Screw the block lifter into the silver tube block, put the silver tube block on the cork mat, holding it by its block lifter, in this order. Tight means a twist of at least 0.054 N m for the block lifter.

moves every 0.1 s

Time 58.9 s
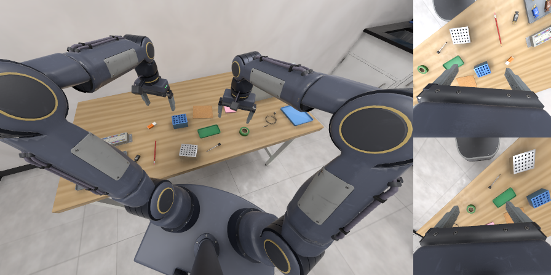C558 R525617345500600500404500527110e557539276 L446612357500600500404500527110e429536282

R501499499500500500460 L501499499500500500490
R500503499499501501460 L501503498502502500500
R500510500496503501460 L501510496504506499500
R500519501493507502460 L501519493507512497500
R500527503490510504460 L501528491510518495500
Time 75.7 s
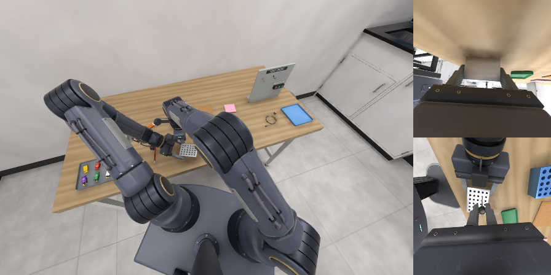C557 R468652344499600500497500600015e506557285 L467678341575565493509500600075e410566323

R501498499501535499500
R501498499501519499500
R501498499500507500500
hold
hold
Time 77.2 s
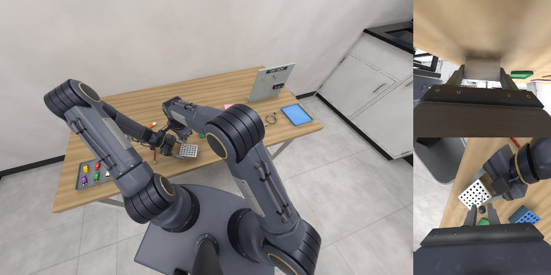C557 R468652344500600500415500553024e512556290 L467678341575565493509500600075e410566323

R501499499500445500500
R501499499500446500500
R501500499500445500500
R500500499500446500500
R501499498500446500500
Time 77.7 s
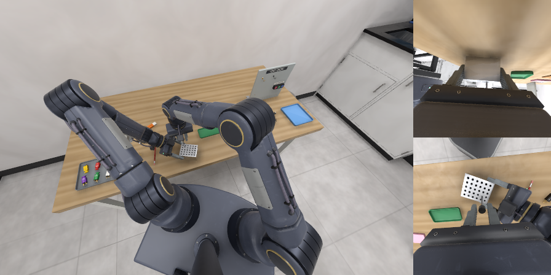C557 R468652344500600500409500459024e519557296 L467678341575565493509500600075e410566323

R501499498500446500500
R501499499501446500500
R500500499501445500500
R501500499500445500500
R501500499500445500500
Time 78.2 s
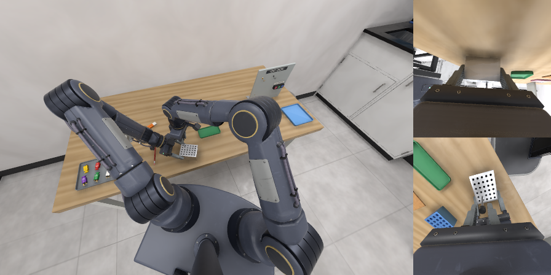C557 R468652344500600500483500401024e526560302 L467678341575565493509500600075e410566323

R501499499500447500500
R500499498500445500500
R500499499500446500500
R501499499501445500500
R501499499501445500500
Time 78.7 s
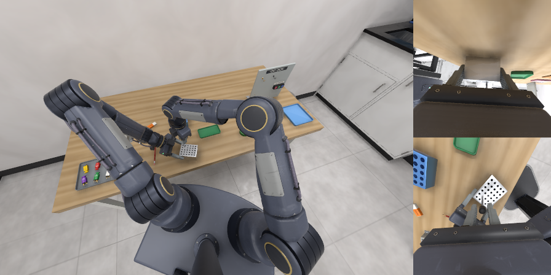C557 R468652344500600500573501431024e531563307 L467678341575565493509500600075e410566323

R501499498500446500500
R500499498500445500500
R501500499500447500500
R501500499500454500500
R501499499500464500500
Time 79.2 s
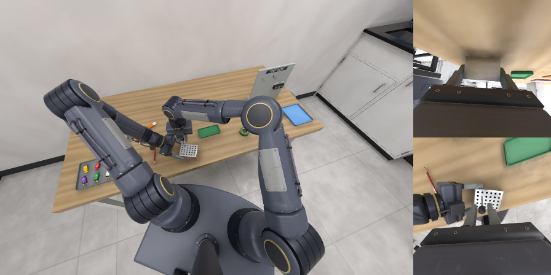C557 R468652344500600500599500515024e535568312 L467678341575565493509500600075e410566323

R501499499501480500500
hold
R500499499500499500500
hold
hold
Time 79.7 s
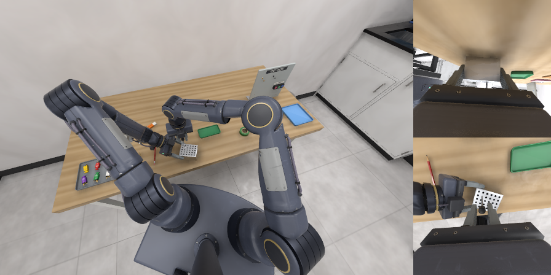C557 R468652344500600500596500527024e536569312 L467678341575565493509500600075e410566323

R501500498500502500486
R501500499500506500500
R501499499500520500500
R501499499500535500500
R501499498501547500500
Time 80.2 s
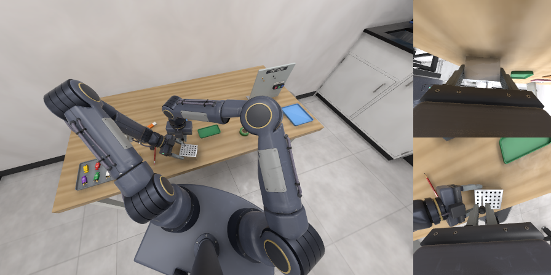C557 R468652344500600500600500491015e535567311 L467678341575565493509500600075e410566323

R501499499501554500500
R501499499500557500500
R500499499500559500494
R500499499500558500500
R500499499500556500500
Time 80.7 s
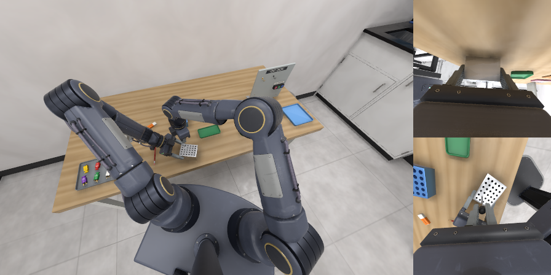C558 R466654339500600500544500410014e528565302 L464681336575565493509500600075e408568317

R500499499500557500500
R500499499501557500500
R500499499501559500500
R500499499500559500500
R500499499500558500500
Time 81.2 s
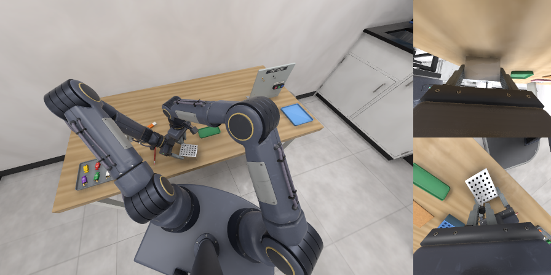C558 R466654339500600500444500417014e522561296 L464681336575565493509500600075e408568317

R500499499501556500500
R501499500501556500500
R501499500500558500500
R501499500500558500500
R501499500501557500500
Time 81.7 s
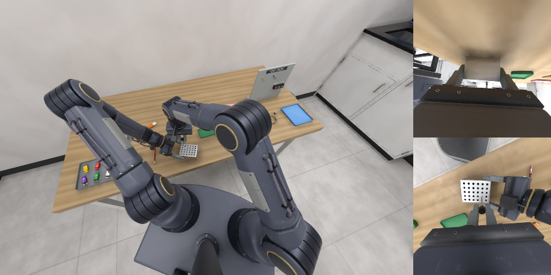C558 R466654339500600500400500506014e515559290 L465681336575565493509500600075e408568318

R501499500501557500500
R501499500501557500500
R501499500500557500500
R501499500500558500500
R501499499501558500500
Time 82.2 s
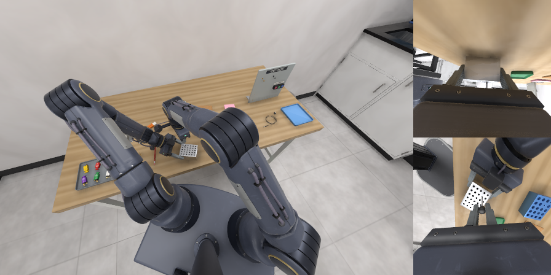C558 R466654339500600499455500590014e508559284 L465681336575565493509500600075e408568318

R501499499501555500500
R501499499500547500500
R501499499500538500500
R501499499500522499500
hold
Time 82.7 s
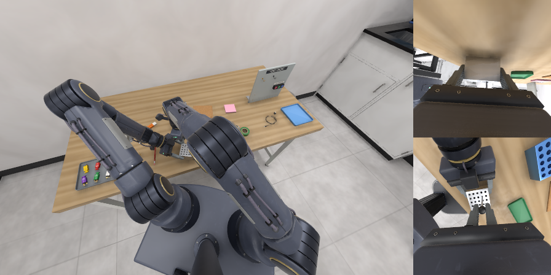C558 R466654339500600500519500598014e502560279 L465681336575565493509500600075e408568317

hold
hold
R501499499501499500510
R501499499501496500500
R501499499500483500500
R501499499500468500500
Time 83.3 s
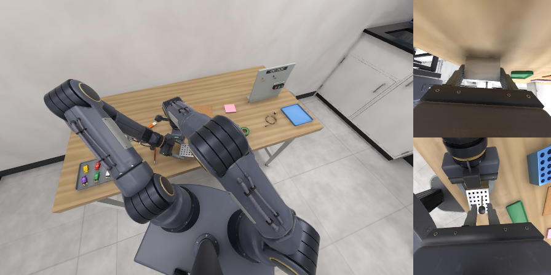C558 R466654340500600500503500600024e503560279 L465681336575565493509500600075e408568317

R501500499500455500500
R501500499500448500500
R501499499500446500500
R501499498500447500500
R501499498500447500500
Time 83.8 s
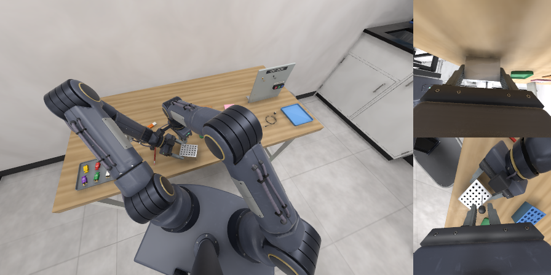C557 R468652344500600500422500563024e511556290 L467678341575565493509500600075e410566323

R500499499500446500500
R501499499500445500500
R501499499500447500500
R501499499500446500500
R500500499500447500500
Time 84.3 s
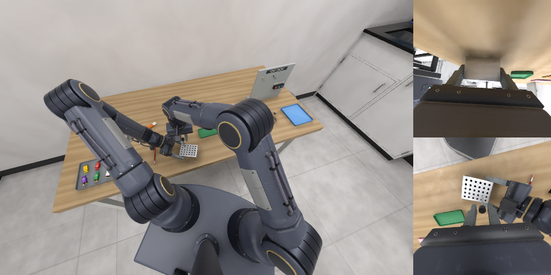C557 R468652344500600500405500470024e518557295 L467678341575565493510500600075e410566323

R501500498500445500500
R501500498500446500500
R501499499500446500500
R500499499500446500500
R500499499500446500500
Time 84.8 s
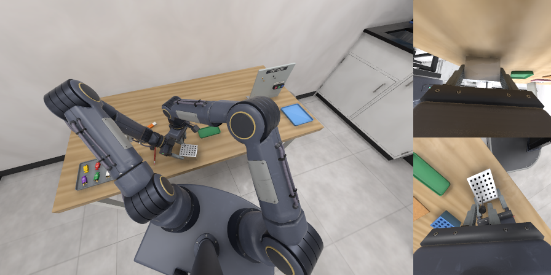C557 R468652344500600500473500404024e525559301 L467678341575565493510500600075e410566323

R501499499500446500500
R501499499500447500500
R501500498500446500500
R501500498500446500500
R501500499500446500500
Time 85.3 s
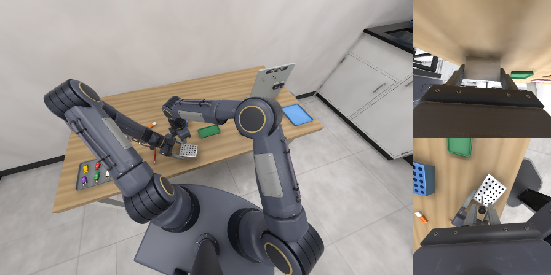C557 R468652344500600500565500424024e530563307 L467678341575565493510500600075e410566323

R500499499501445500500
R501499499501446500500
R501499498500447500500
R501499499500447500500
R500499499500445500500
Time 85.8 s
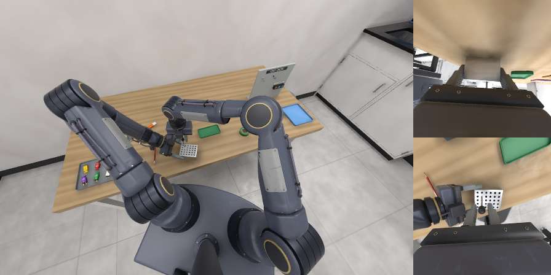C557 R468652344500600501599500511024e535567311 L467678341575565493510500600075e410566323

R500500499500447500500
R501500499500455500500
R501499499500465500500
R501499499500481500500
R501499499500493500500
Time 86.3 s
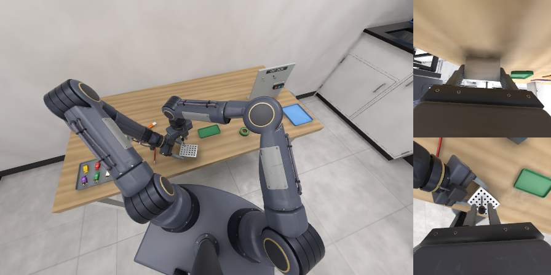C557 R468652344500600500574500567024e537571314 L467678341575565493510500600075e410566323

hold
hold
R500499498500502500485
R500499498500506500500
R501499499500519500500
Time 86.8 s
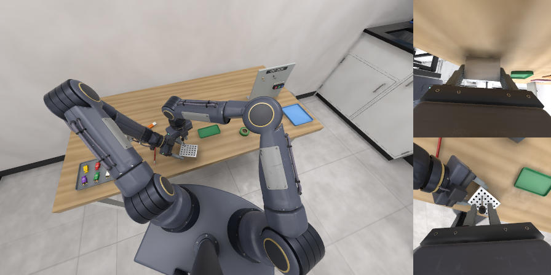C557 R468652344500600500578500562024e537571314 L467678341575565493510500600075e410566323

R501499499500534500500
R501499499500545501500
R501499499500551501500e495494495
R501499499500553500500
R501499499500555500494
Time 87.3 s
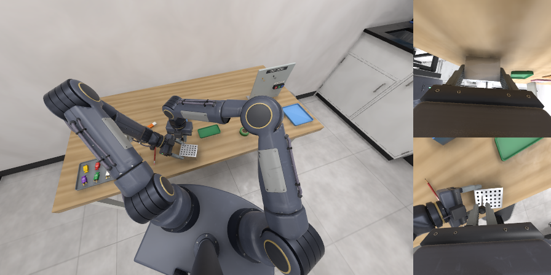C557 R468652344499600500598500482015e535567311 L467678341575565493510500600075e410566323

R501499499500555500500
R501499499500553500500
R501499499500540499500
R501499499500526499500
R501499499500520500500
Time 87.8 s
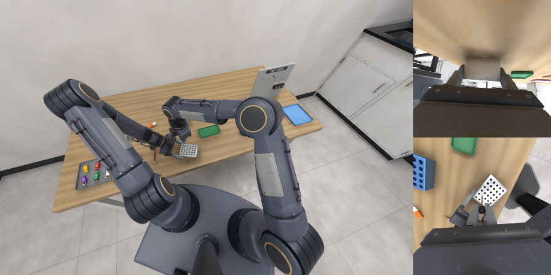C557 R468652344500600500561500421015e531563307 L467678341575565493510500600075e410566323

R501499499501518500504
R501499499501518500500
R501499499500520500500
R500499499500532500500
R501499499500546500500
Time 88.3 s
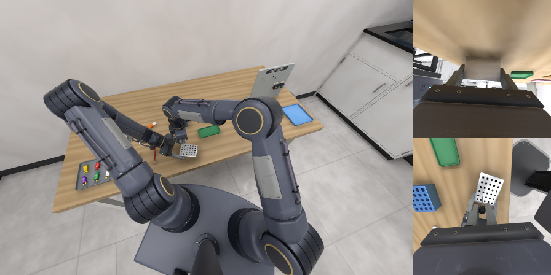C557 R468652344500600500518500402015e529561305 L467678341575565493510500600075e410566323

R501499499500552500500
R501499499500553500500
R501499499500554500500
R501499499500553500500
R501499499500540500500
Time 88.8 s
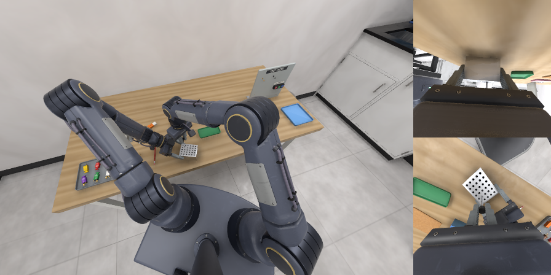C558 R466654339499600500431500428015e521560295 L465681336575565493509500600075e408568317

R501499499500526500500
R501499499500519500500
R501499499500518500500
R501499499500518500500
R501499499500520500500
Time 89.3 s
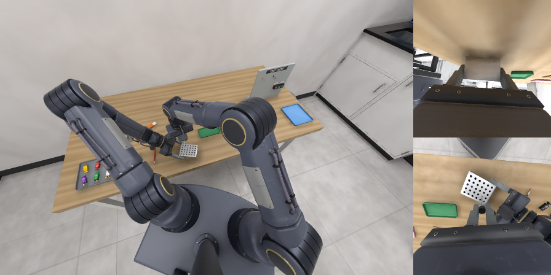C557 R468652344499600500410499457015e520557297 L467678341575565493510500600075e410566323

R501499499500532500500
R501499499500546499500
R501499499500553499500
R501499499500552500500
R501499499501541500500
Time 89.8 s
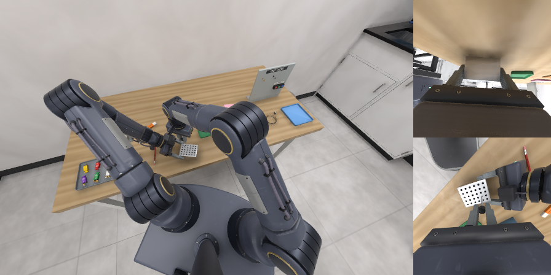C557 R468652344500600500407500537015e515556292 L467678341575565493510500600075e410566323

R501499499501527500500
R501499499500519500500
R501499499500518500500
R501499499500518500500
R501499499500520500500
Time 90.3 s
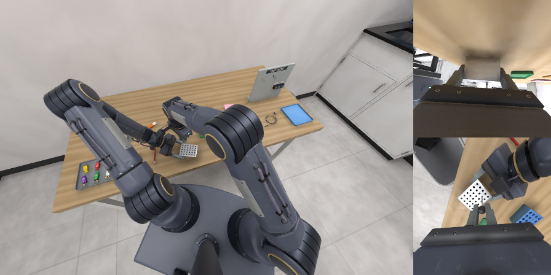C558 R466654339500600500426500567015e510559285 L465681336575565493509500600075e408568317

R501499499500533500500
R501499499500546500500
R501499499500553500500
R501499499500554500500
R501499499500555499500
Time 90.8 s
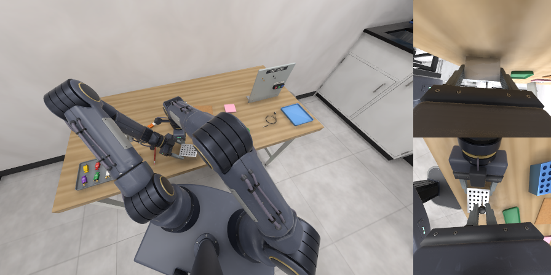C557 R468652344499600500504501600015e506557285 L467678341575565493510500600075e410566323

R501499499500554499500
R501499499500545499500
R501499499501535500500
R501499499501520500500
hold
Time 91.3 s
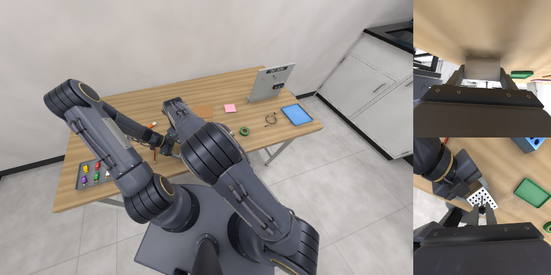C558 R466654339500600500561500580015e499561276 L465681336575565493509500600075e408568317

R501499499500501500500
hold
R501499499500500500510
hold
R501499499500496500500
R501499499500482500500
R501499499500467500500
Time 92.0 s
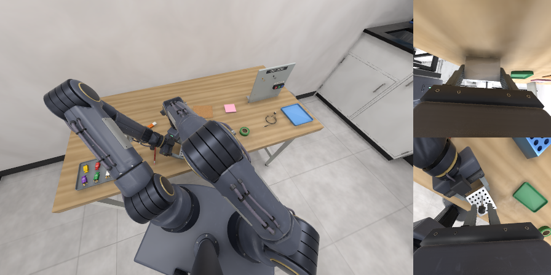C558 R466654339500600500547500589025e500561277 L465681336575565493509500600075e408568317

R500499499500455500500
R500499499501449500500
R501499499500447500500
R501499498500446500500
R501499499500445500500
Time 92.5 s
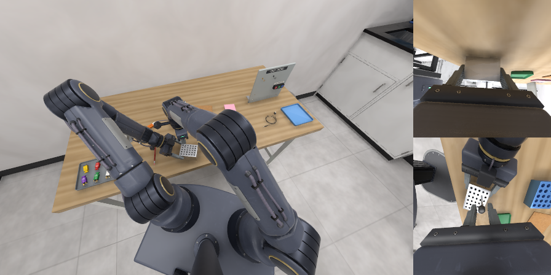C557 R468652344500600500458500591025e508557287 L467678341575565493509500600075e410566323

R500499498500445500500
R500499499500445500500
R500499499500446500500
R501499499500445500500
R501499498500445500500
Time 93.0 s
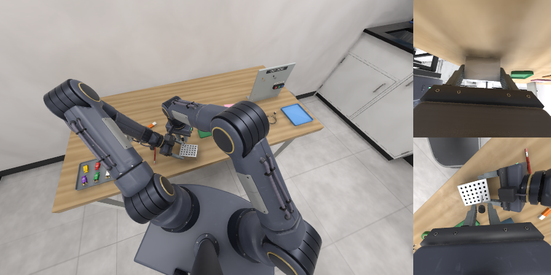C557 R468652344500600500401500514025e515556293 L467678341575565493510500600075e410566323

R501500498500445500500
R501500499500446500500
R501500499500446500500
R501499499500446500500
R501499498500446500500
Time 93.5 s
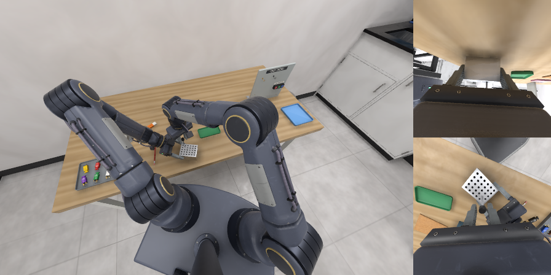C557 R468652344500600500434500425025e522558299 L467678341575565493510500600075e410566323

R500499499500446500500
R500500499500445500500
R501500499500446500500
R501499498500446500500
R501499498500446500500
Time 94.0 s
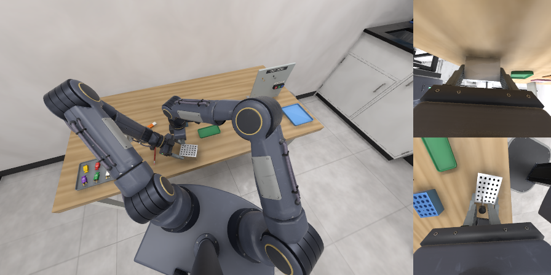C557 R468652344500600500526500403025e528561304 L467678341575565493510500600075e410566323

R501499499500445500500
R501500499500446500500
R500500499500446501500
R500499499500445500500
R501499499501446500500
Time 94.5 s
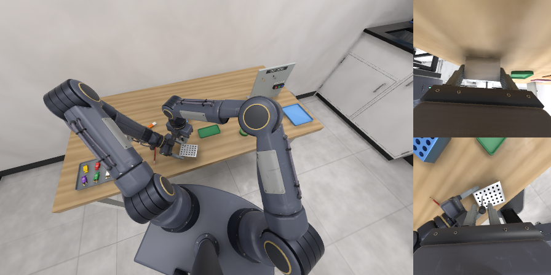C557 R468652344500600500595500469025e533566309 L467678341575565493510500600075e410566323

R501499498501445500500
R501500499500446500500
R500499499500447500500
R501499499500454500500
R501499498500465501500
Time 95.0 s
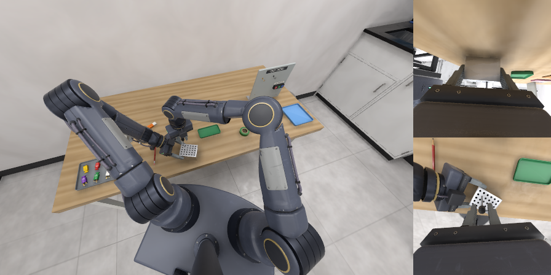C557 R468652344500600500583500555025e537570313 L467678341575565493510500600075e410566323

R501500499500479500500
hold
R500499499500499500500
hold
hold
R501499499500502500485
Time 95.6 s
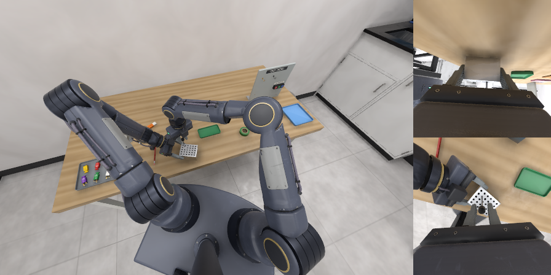C557 R468652344500600500576500565025e537571314 L467678341575565493510500600075e410566323

R501499499500506500500
R500499499500519500500
R500499498500533500500
R501499498500545500500
R501499499500552500500e495493495
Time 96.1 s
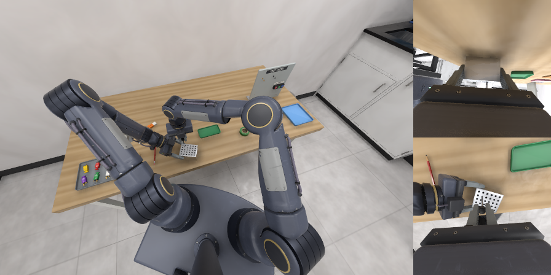C557 R468652344500600500599500517015e536569312 L467678341575565493510500600075e410566323

R501499499500554500500
R501499499501554500494
R501499498501554500500
R500499499500554500500
R500499499500555500500
